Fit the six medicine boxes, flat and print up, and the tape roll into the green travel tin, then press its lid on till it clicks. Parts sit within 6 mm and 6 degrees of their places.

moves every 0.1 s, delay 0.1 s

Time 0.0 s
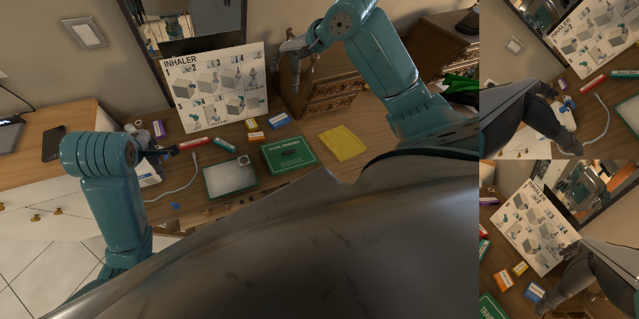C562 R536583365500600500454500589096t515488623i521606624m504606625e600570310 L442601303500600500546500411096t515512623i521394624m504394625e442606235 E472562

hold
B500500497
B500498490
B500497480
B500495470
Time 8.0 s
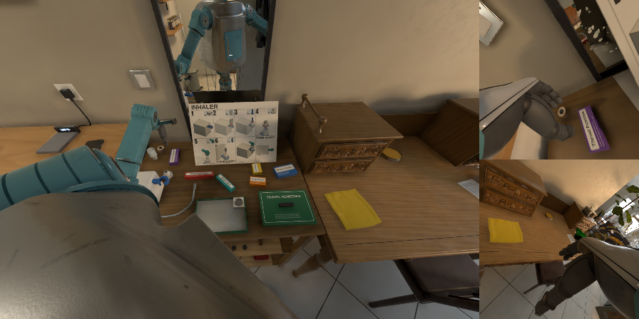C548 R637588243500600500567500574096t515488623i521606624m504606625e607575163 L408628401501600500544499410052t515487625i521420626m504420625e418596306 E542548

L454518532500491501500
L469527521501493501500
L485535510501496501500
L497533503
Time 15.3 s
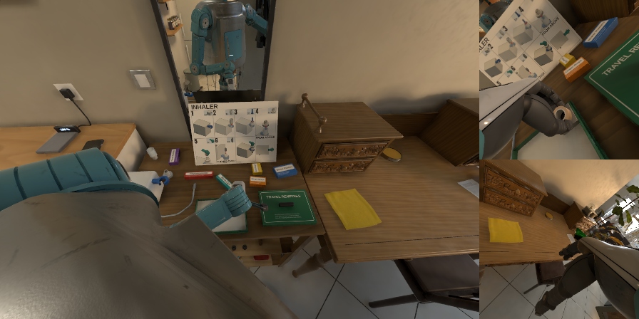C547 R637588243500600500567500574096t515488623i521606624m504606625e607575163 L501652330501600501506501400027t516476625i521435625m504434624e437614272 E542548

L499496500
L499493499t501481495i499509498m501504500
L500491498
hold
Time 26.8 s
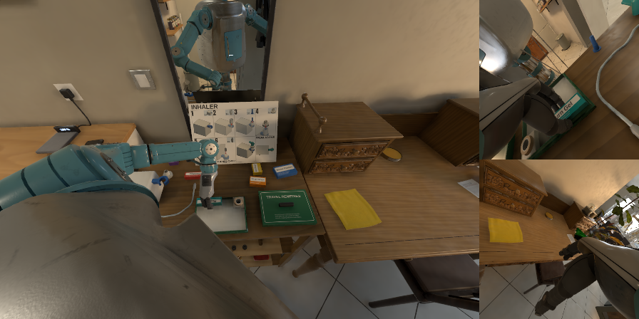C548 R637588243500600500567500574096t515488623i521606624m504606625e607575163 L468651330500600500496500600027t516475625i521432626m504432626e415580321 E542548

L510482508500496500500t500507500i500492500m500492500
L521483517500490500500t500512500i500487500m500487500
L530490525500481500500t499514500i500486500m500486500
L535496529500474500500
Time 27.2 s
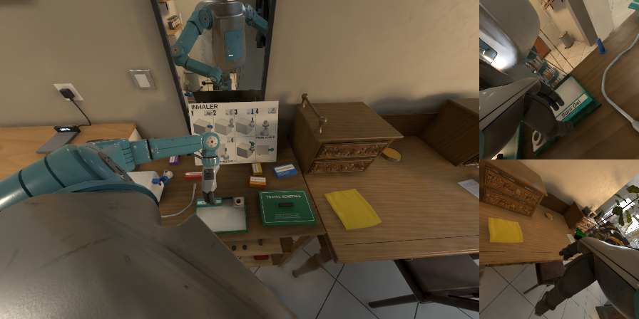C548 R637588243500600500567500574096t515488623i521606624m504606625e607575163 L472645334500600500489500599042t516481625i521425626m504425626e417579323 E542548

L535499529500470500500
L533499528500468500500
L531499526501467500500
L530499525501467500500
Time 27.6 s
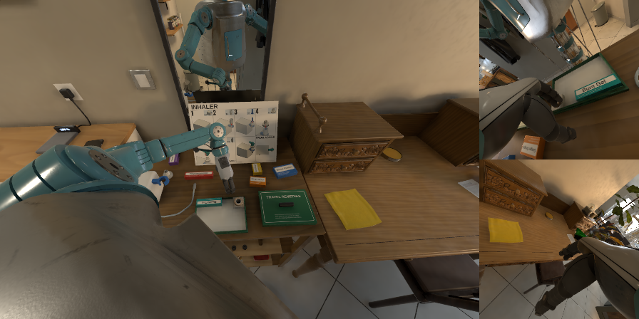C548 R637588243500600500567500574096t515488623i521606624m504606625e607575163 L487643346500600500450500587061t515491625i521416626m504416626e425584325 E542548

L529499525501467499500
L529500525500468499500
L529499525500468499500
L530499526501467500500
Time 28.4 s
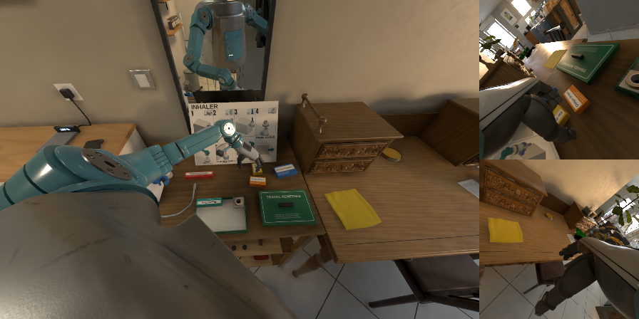C548 R637588243500600500567500574096t515488623i521606624m504606625e607575163 L513643367499600499401499511061t515491625i521415626m504416626e438590325 E542548

L520504516501488499500
L511508508501494500500
L504508503
L501505502
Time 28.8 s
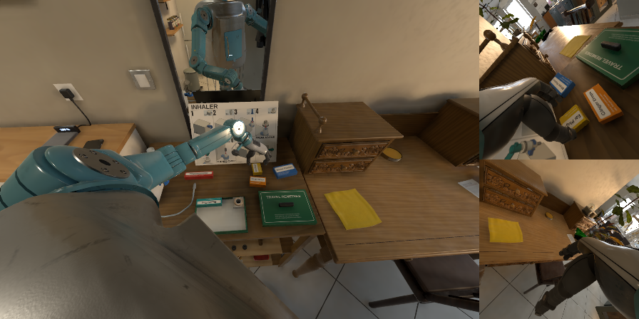C548 R637588243500600500567500574096t515488623i521606624m504606625e607575163 L521644374500600499400500491061t515491625i521415626m504416626e446591326 E542548

hold
L500501500
hold
hold
L499508500t500497500i500502500m500503500
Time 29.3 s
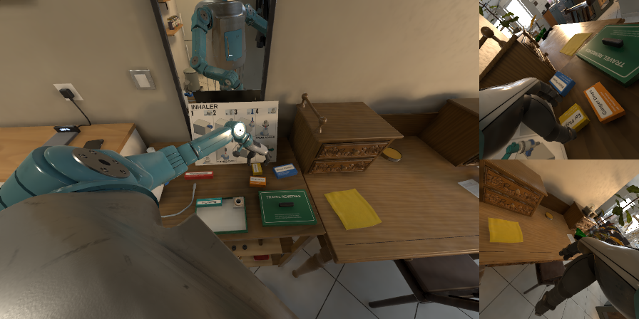C548 R637588243500600500567500574096t515488623i521606624m504606625e607575163 L522646375500600500400500491061t515491625i521415626m504416626e447591326 E542548

L499516501t500495500i500504500m500505500
L499518501t500494500m500505500
L500515501i500505500m500505500
L500511500t500496500i500505500m500506500
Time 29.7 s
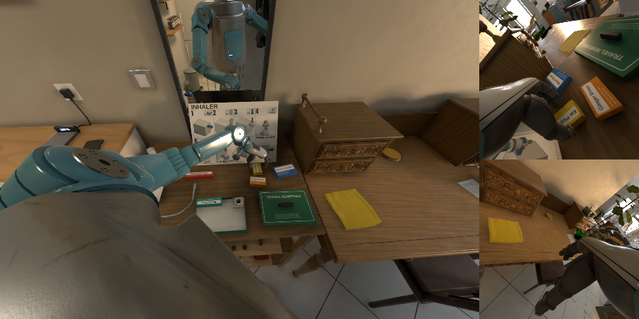C548 R637588243500600500567500574096t515488623i521606624m504606625e607575163 L521651375500600500400500491052t515487625i521419626m504420626e448592325 E542548

L500507500t500496500i500505500m500506500
L500503500t500496500i500506500m500506500
Lt500496500i500506500m500506500
Lt500501500i500506500m500501500
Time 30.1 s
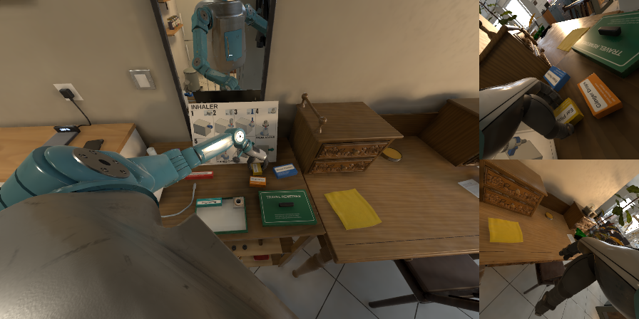C548 R637588243500600500567500574096t515488623i521606624m504606625e607575163 L522654375500600500400500491042t515483625i521426626m504427626e450593325 E542548

L500499500t500499499i500501499m500501499
L500493500t500492499i500504499m500503499
L499483499t501485497i499507498m500505498
L498472496t501482497i499510498m500506498
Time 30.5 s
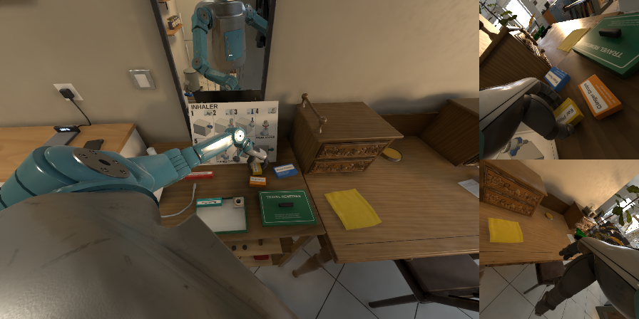C548 R637588243500600500567500574096t515488623i521606624m504606625e607575163 L522652375500600500400500491040t515483624i521428625m504428625e449593325 E542548

L496466490
L489474472i500510498m500507498
L482486453
L478496442499501500500
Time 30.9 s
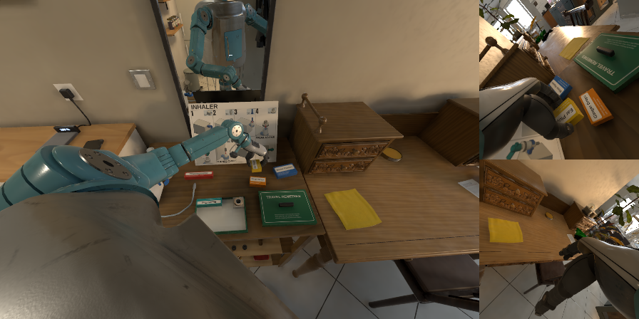C548 R637588243500600500567500574096t515488623i521606624m504606625e607575162 L518641367500600501400500491039t515482624i521428625m504428625e440591325 E542548

L478499440
L478500441499502500500
L478500441
L478500441
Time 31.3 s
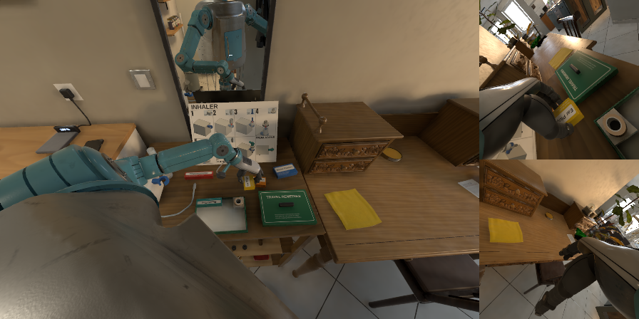C548 R637588243500600500567500574096t515488623i521606624m504606625e607575163 L509640342500600501400500492039t515482624i521428625m504428625e421590316 E542548

L479501442499501500500
L482502450
L486504461500501500500
L491510477
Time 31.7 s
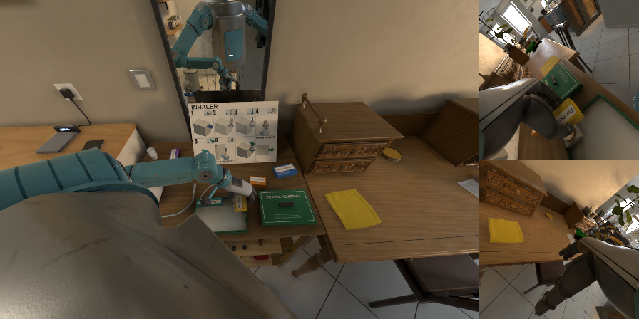C548 R637588243500600500567500574096t515488623i521606624m504606625e607575163 L502640322500600500400500493039t515482624i521428625m504428625e408586307 E542548

L497514491
L499512498
L500507500
hold
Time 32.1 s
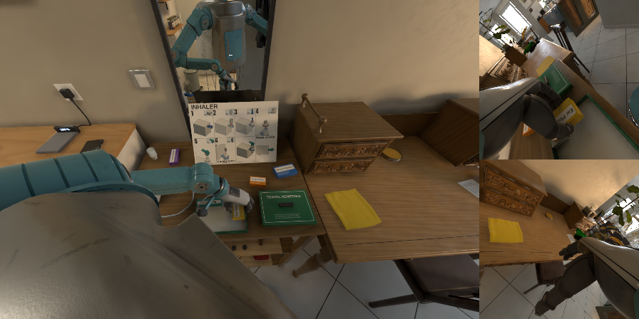C548 R637588243500600500567500574096t515488623i521606624m504606625e607575163 L499645316500600500400500494039t515482624i521428625m504428625e405587303 E542548

hold
hold
L501505500499502500500
L501510500499503500500
L501511500
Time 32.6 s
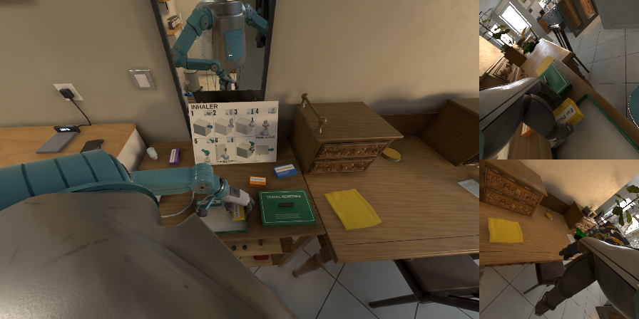C548 R637588243500600500567500574096t515488623i521606624m504606625e607575163 L499645316500600500400500494039t515482624i521428625m504428625e406587303 E542548

L500509500
L500507500
L500506500
L500505500
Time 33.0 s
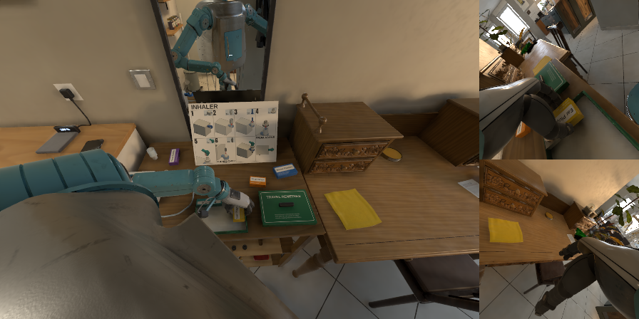C548 R637588243500600500567500574096t515488623i521606624m504606625e607575163 L500650316500600499400500497039t515482624i521428625m504428625e407589303 E542548

L500503500
L502502502
L503501503
L503501503
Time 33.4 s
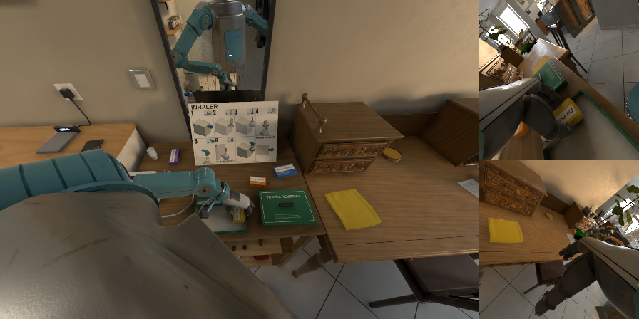C548 R637588243500600500567500574096t515488623i521606624m504606625e607575163 L500651316500600499400500497039t515482624i521428625m504428625e407589303 E542548

hold
hold
hold
L500501500t500492499i500505499m500503499
Lt500499500i500499500m500500501
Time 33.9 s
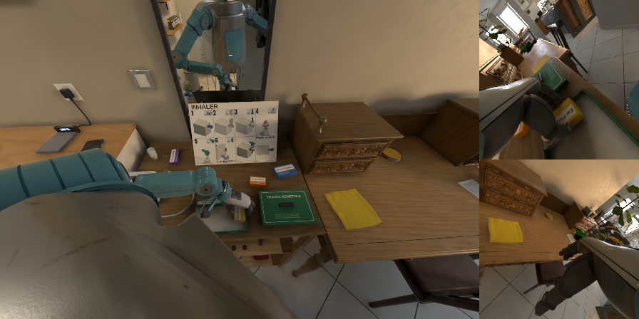C548 R637588243500600500567500574096t515488623i521606624m504606625e607575163 L500652317500600499400500497039t515482624i521429625m504429625e408590303 E542548

Lt500501500m500499500
L500497500t500501500i500498500m500498500
L500490500t500502500i500498500m500498499
L502484502t500502500i500497500m500497500
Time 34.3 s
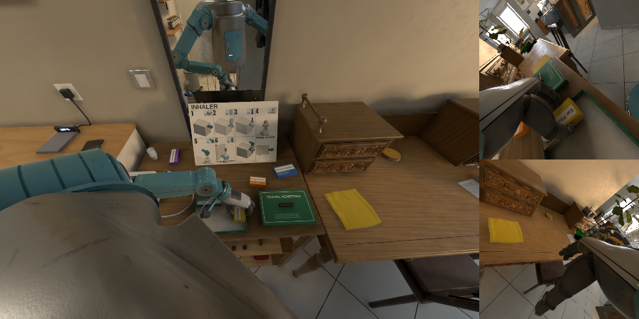C548 R637588243500600500567500574096t515488623i521606624m504606625e607575163 L500652317500600499400500496042t515484624i521427625m504427625e408590303 E542548

L509482510500497500500t500508500i500491500m500490500
L519483519500492500500t500512500i500486500m500485500
L528489527500483500500t500513500i500485500m500485500
L533496533500475500500t500508500m500490500
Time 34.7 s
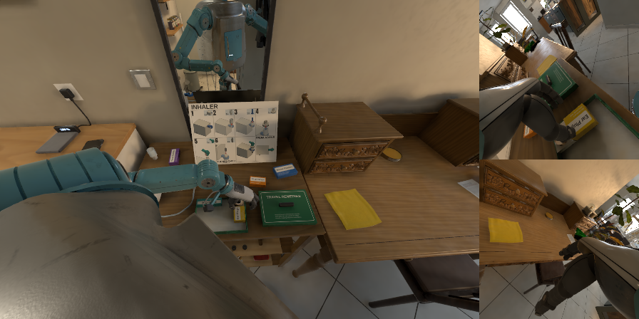C548 R637588243500600500567500574096t515488623i521606624m504606625e607575163 L504645321500600500400500491058t515491624i521418625m504418625e411591305 E542548

L533499533500471500500
L531500531500469500500
L529500529500468500500
L528500528501467500500
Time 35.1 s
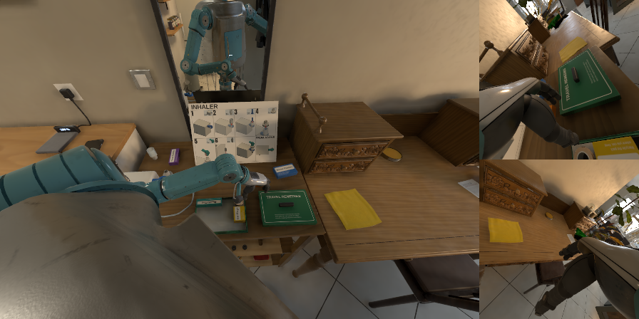C548 R637588243500600500567500574096t515488623i521606624m504606625e607575163 L518644334500600499411500454076t515499624i521408625m504408625e428604302 E542548

L527500527501467500500
L527500526501467501500
L527500527500467501500
L528500526500467500500e555498502
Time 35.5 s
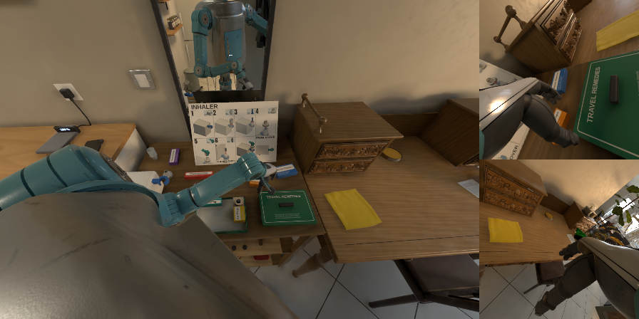C548 R637588243500600500567500574096t515488623i521606624m504606625e607575163 L529643346500600499442499418076t515499624i521408625m504408625e450611298 E542548

L529500527501468500500e549489516
L529500529501468501500e547480526
L531500531501469501500e550472530
L532499532501470500500e555465525
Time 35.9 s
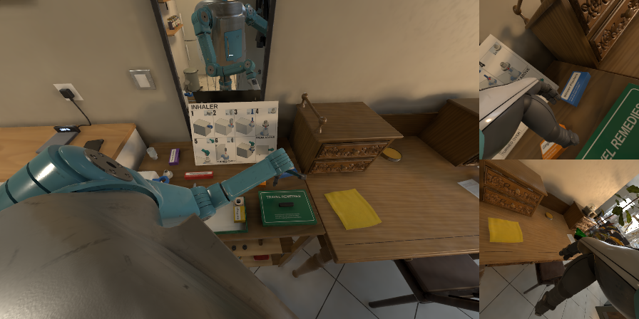C548 R637588243500600500567500574096t515488623i521606624m504606625e607575163 L541643357500600499486499401076t515499624i521408625m504408625e472607303 E542548

L531498530501475500500e556463516
L527499526500481500500e552461509
L518504517500489500500e537469505
L510508509500495499500
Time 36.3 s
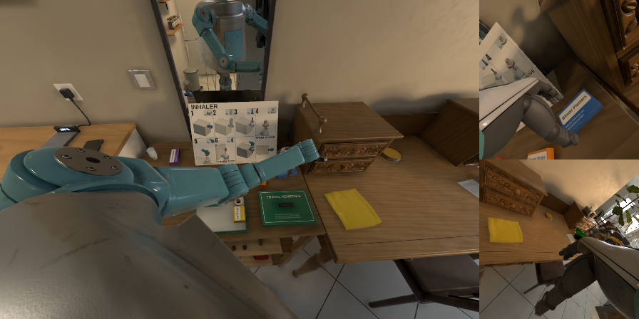C548 R637588243500600500567500574096t515488623i521606624m504606625e607575163 L554643370500600499523499403076t515499624i521408625m504408625e495592311 E542548

L504508503
L501505501
hold
L500502500
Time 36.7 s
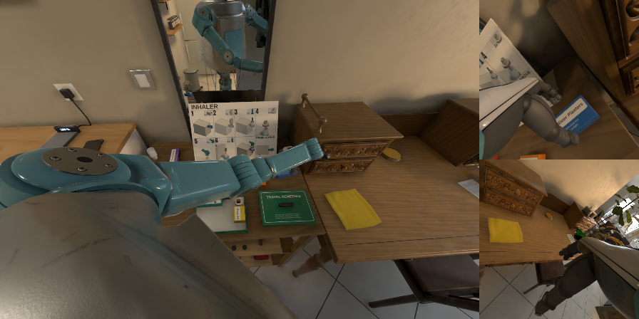C548 R637588243500600500567500574096t515488623i521606624m504606625e607575163 L557645373500600499527499404076t515499624i521408625m504408625e500586311 E542548

L500501500
hold
hold
hold
L499507500501500501500t500495500i500505500m500505500
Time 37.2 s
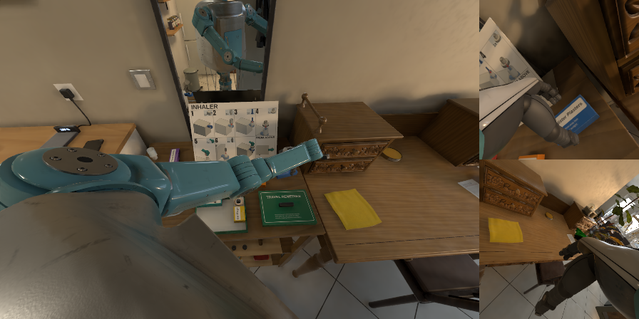C548 R637588243500600500567500574096t515488623i521606624m504606625e607575163 L556646373501600499527499404076t515499624i521408625m504408625e500586311 E542548

L499514500e502496502
L500517499i500505500m500505500e504494503
L499515500t500496500i500505500m500505500e505493502
L500511500t500496500i500505500m500505500e505494500
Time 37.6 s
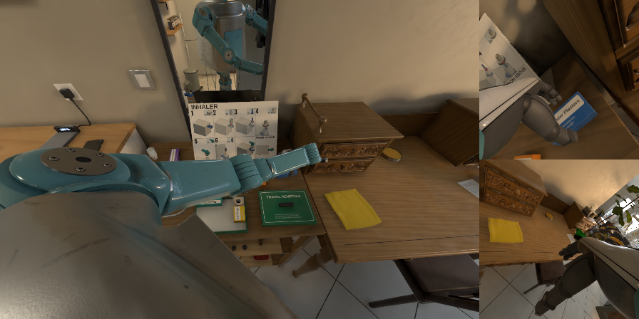C548 R637588243500600500567500574096t515488623i521606624m504606625e607575163 L556650373499600500527500404067t515495624i521413625m504412625e501585312 E542548

L500507500t500496500i500505500m500505500e503496501
Lt500496500i500505500m500505500e502498501
Lt500496500i500505500m500505500
Lt500501500i500505500m500505500
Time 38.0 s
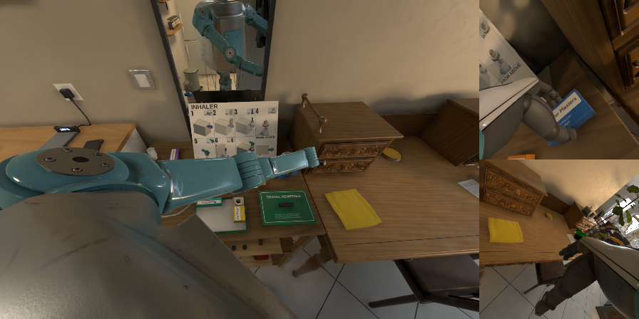C548 R637588243500600500567500574096t515488623i521606624m504606625e607575163 L556654373499600500527500404058t515491624i521419625m504418625e503583312 E542548

Lt500497500i500502500m500501500
Lt500489499i500504499m500501499
L500499500t501482499i499507499m500502499
L500492500t501482499i499509499m500504499
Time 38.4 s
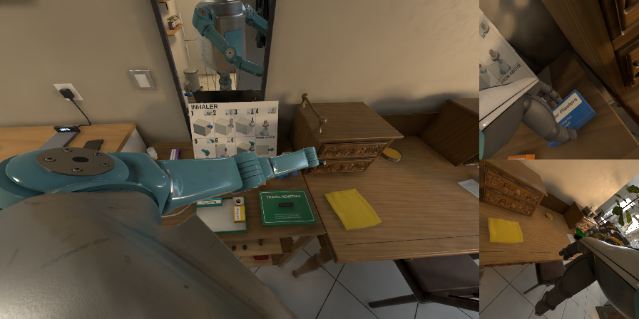C548 R637588243500600500567500574096t515488623i521606624m504606625e607575163 L556654373500600500527500404056t515491624i521421625m504420625e503583312 E542548

L499484500t501483498i499512499m500507499
L497473498i500512499
L491467495500501500500e474513512
L480474488500506500500
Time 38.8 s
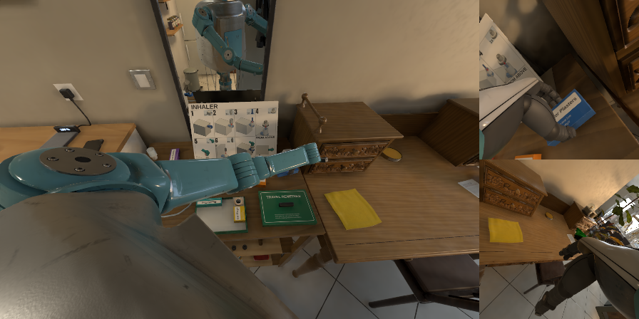C548 R637588243500600500567500574096t515488623i521606624m504606625e607575163 L556647372500600500527500404054t515489624i521421625m504420625e498586314 E542548

L470488481500511500500
L463496477500515500500
L458498474500519501500
L455499472500524501500
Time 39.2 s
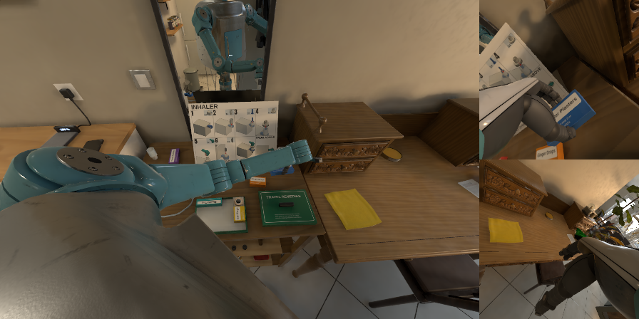C548 R637588243500600500567500574096t515488623i521606624m504606625e607575162 L547640366500600501516501401054t515489624i521421625m504420625e478596317 E542548

L455500471499526501500
L456500472499527501500
L458501473499528501500
L459501473499529500500
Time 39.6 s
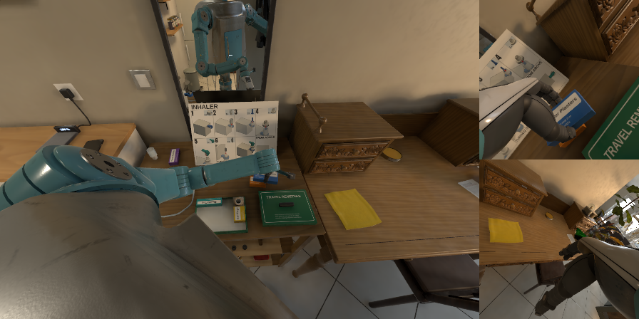C548 R637588243500600500567500574096t515488623i521606624m504606625e607575163 L527640353500600501477501403054t515489624i521421625m504420625e449600317 E542548

L459500473499530500500
L460500473500530500500
L460501473500529500500
L460501474499529500500
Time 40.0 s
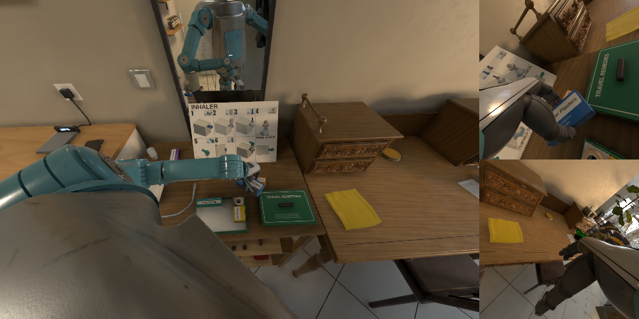C548 R637588243500600500567500574096t515488623i521606624m504606625e607575163 L510640342500600501439501421054t515489624i521421625m504420625e421589317 E542548

L459500473499529500500
L458500473500528500500
L457500472500527500500
L456501471499527501500
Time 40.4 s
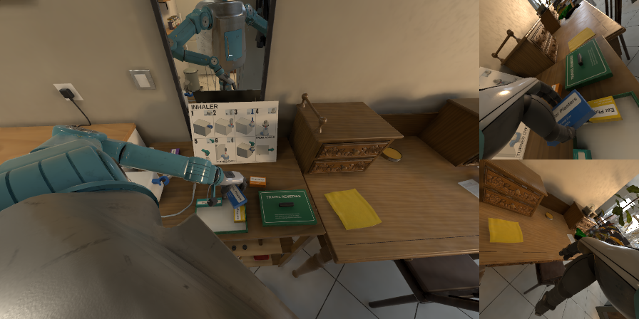C548 R637588243500600500567500574096t515488623i521606624m504606625e607575163 L492640331500600502413501451054t515489624i521421625m504420625e404564320 E542548

Re500500500 L456501470499525501500e505437514
Re500500500 L456501470499522500500e504452505
L458502474499516501500e498470496
L464505477499510501500
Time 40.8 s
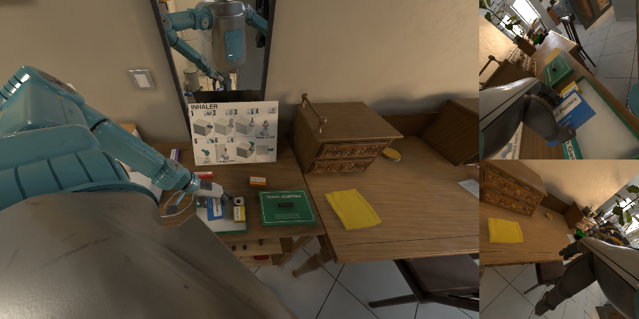C548 R637588243500600500567500574096t515488623i521606624m504606625e607575162 L475640319501600502401501485054t515489624i521421625m504420625e403538325 E542548

L478510486499505501500
L491514494
L498511499
L499506501
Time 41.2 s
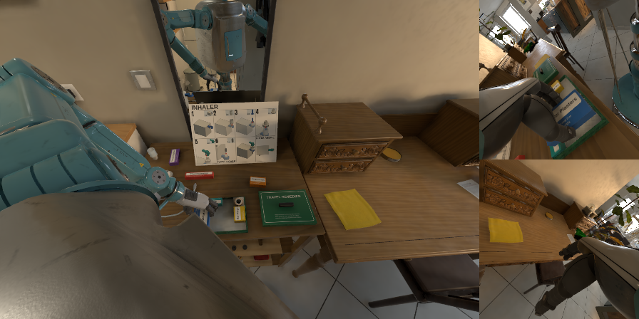C548 R637588243500600500567500574096t515488623i521606624m504606625e607575163 L465644312500600500400500494054t515489624i521421625m504420625e402537323 E542548

hold
hold
hold
L500501501
L500503500
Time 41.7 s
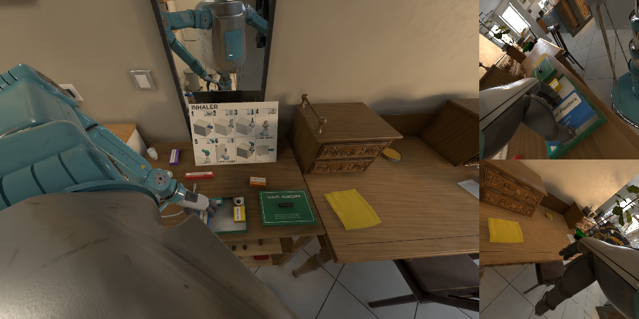C548 R637588243500600500567500574096t515488623i521606624m504606625e607575163 L465646312499600500400500494054t515489624i521421625m504420625e401539323 E542548

L500502500500500499500
L500501500
hold
hold
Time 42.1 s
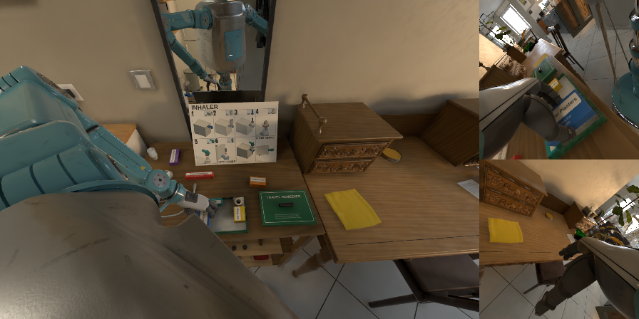C548 R637588243500600500567500574096t515488623i521606624m504606625e607575163 L465646312500600500400500494054t515489624i521421625m504420625e401539323 E542548

L500501500
L500503501499499501500
L500505501
L500506500
L500505501
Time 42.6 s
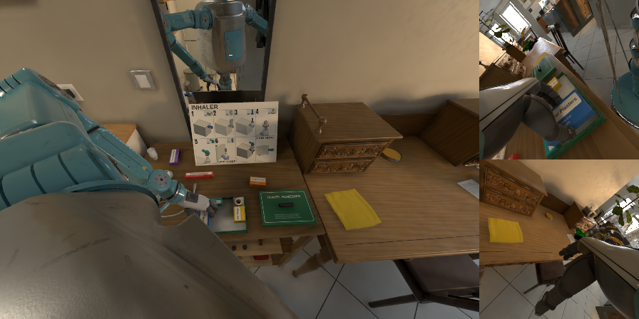C548 R637588243500600500567500574096t515488623i521606624m504606625e607575163 L465648313499600499400499493054t515489624i521421625m504420625e401541323 E542548

L500504502
L500503502
L500504500
L500506500
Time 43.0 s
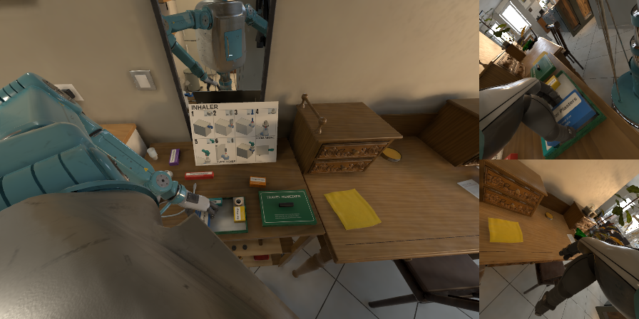C548 R637588243500600500567500574096t515488623i521606624m504606625e607575163 L465649313499600499400499493054t515489624i521421625m504420625e401543323 E542548

L500507500
L498505500
L496502499
hold
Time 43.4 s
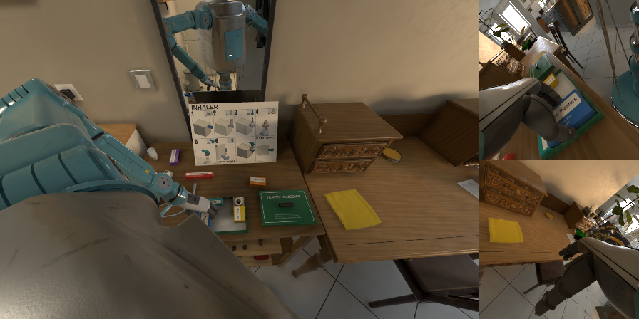C548 R637588243500600500567500574096t515488623i521606624m504606625e607575163 L464652313499600499400499493054t515489624i521421625m504420625e401545323 E542548

hold
hold
L499501500t500492500i500506500m500503500
L499502500t500501500i500501500m500501500
L499501500i500499500m500499500
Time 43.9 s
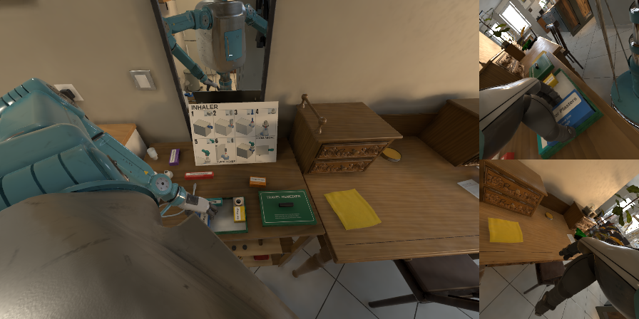C548 R637588243500600500567500574096t515488623i521606624m504606625e607575163 L464652313500600500400500493054t515489624i521420626m504420625e401545323 E542548

L499498500t500502500i500499500m500499500
L499491500t500502500i500498500m500498500
L502484501t500503500i500498500m500498500
L510482507500497500500t500504500i500494500m500494500
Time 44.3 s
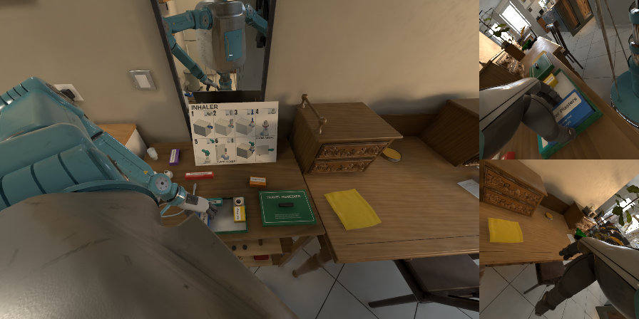C548 R637588243500600500567500574096t515488623i521606624m504606625e607575162 L464651313499600499400499493058t515491624i521418626m504418626e401543323 E542548

L520483515500493499500t500502500i500495500m500495500
L531489524500486499500
L538495529501479500500
L537499529500474500500
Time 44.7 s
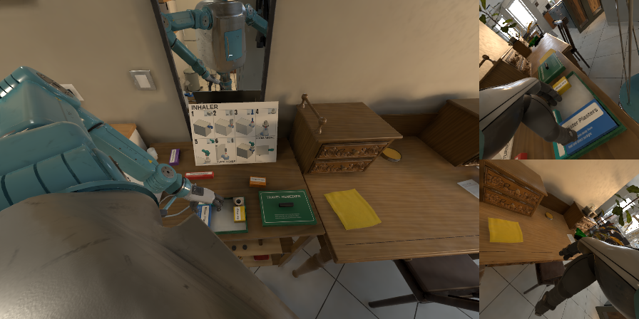C548 R637588243500600500567500574096t515488623i521606624m504606625e607575163 L471644319500600500402500483066t515494624i521413626m504413626e402541324 E542548

L535499528500471500500
L534499527500470500500
L534500525500471500500
L533500525500471500500
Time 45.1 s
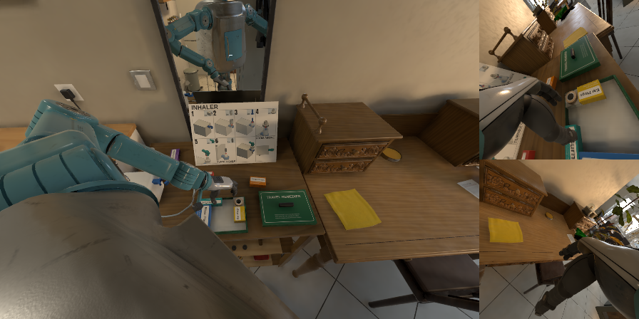C548 R637588243500600500567500574096t515488623i521606624m504606625e607575163 L486644331500600499416500446067t515494624i521413626m504412626e404558323 E542548

L533499525500470500500
L533499526501470500500
L534499527501471500500
L536499528501472500500
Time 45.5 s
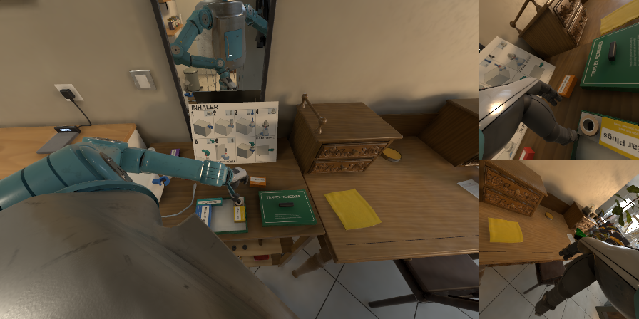C548 R637588243500600500567500574096t515488623i521606624m504606625e607575163 L500644341500600499446499416067t515494624i521413626m504412626e415580321 E542548

L537499528501473500500
L535499526501477500500
L530500523501483500500
L520504516501490500500
